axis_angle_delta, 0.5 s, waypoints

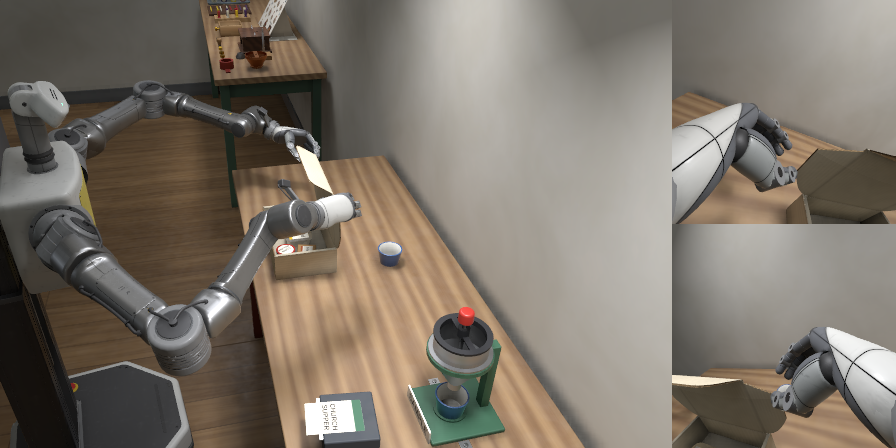R 705 -266 1068, 30 73 -62, 95 -20 23, 26, tips 15 29 134, 25 71 135, 7 72 135, -11 72 131. L 790 177 987, 8 -88 -47, -100 -9 -1, 26, tips 15 -30 134, 25 -72 136, 6 -72 136, -11 -72 131. Base. Camera 219 -1410 1832, 33 77 -55, 92 -38 1

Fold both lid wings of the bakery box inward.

right position: 1.5 -1.9 -8.1; rotation: 0.75 0.47 -0.46 20.0; gripper: 2.6; thumb: 0.0 0.1 0.0; index: 0.0 0.1 0.0; middle: 0.0 0.0 0.0; ring: 0.0 0.0 0.1
left position: 0.1 0.0 -0.1; rotation: 0.97 0.18 -0.19 0.4; gripper: 2.6; thumb: 0.0 0.0 0.0; index: 0.0 0.0 0.0
base: 0.0 0.0 0.0
